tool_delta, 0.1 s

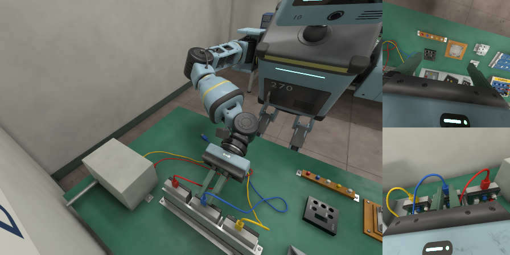R 18 400 206, -55 33 -76, -81 0 59, 14. L 482 249 263, 0 100 0, 81 0 -58, 110. Base. Camera 536, -3 66 75, 100 4 0

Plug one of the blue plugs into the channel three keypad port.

R496500502500499500486 L500500500 B500500500
